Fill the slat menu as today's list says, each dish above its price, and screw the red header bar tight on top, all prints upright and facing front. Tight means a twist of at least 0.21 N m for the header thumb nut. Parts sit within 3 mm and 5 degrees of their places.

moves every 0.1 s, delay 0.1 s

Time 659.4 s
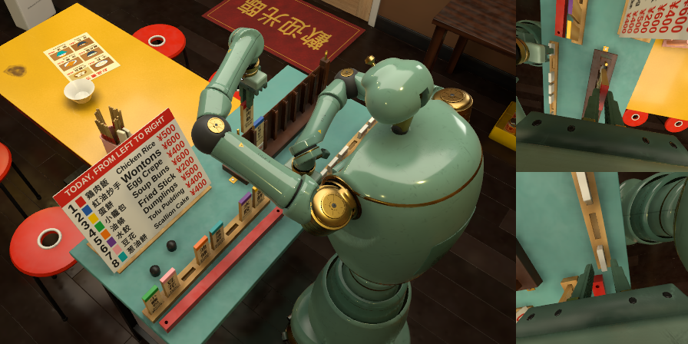C554 R537816459500600500578500437031e573758522 L497759499500600500422500563011e478712429

R500509499500502500500 L499530499499500501500
R500509499 L500531499
R501508499500501500500 L501540500
R501507500 L500547499
R500506500 L499542499
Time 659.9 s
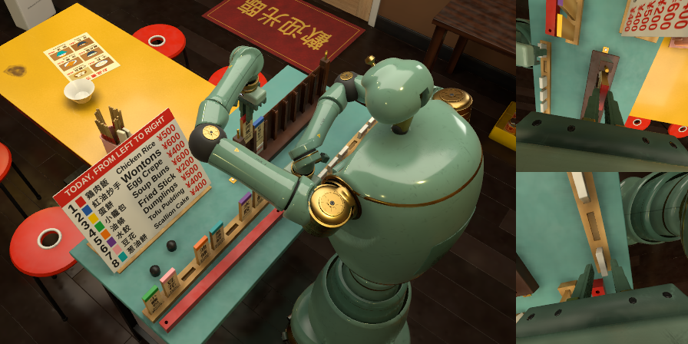C554 R537821459500600500576500435031e574761521 L497779499499600499422500563011e474725430

R500506499 L500532499
L501517499
hold
hold
R501500500500500500469 L500499500500500500520
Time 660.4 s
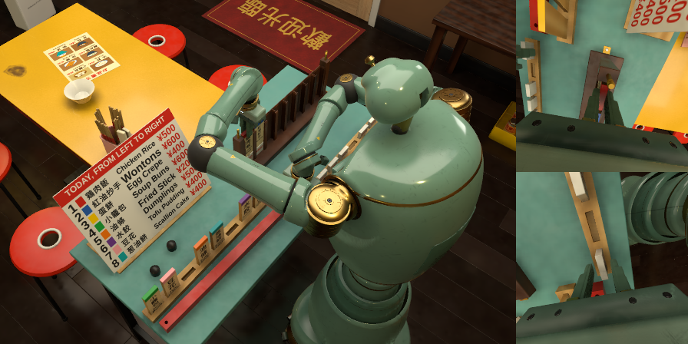C554 R537824459500600500576500435031e574762521 L497790498499600499422500563011e473730430

hold
hold
hold
R500498500 L500498499
R500488500 L501489499
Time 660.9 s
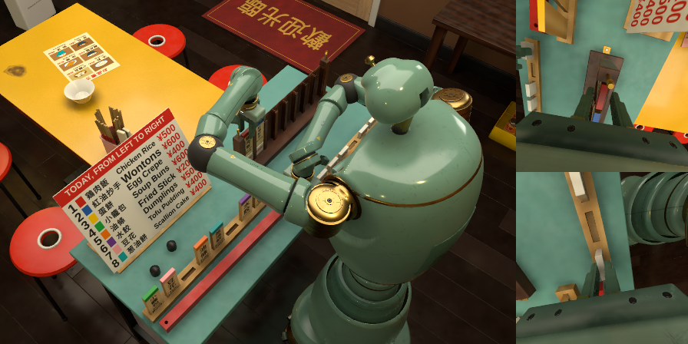C554 R537824459500600500576500435011e574762521 L497790499499600499422500563031e473730430

R501477501 L503480498
R507470509 L511479491
R514469519 L518483482
R521476530e523487529 L512490471
R526486539 L501497462
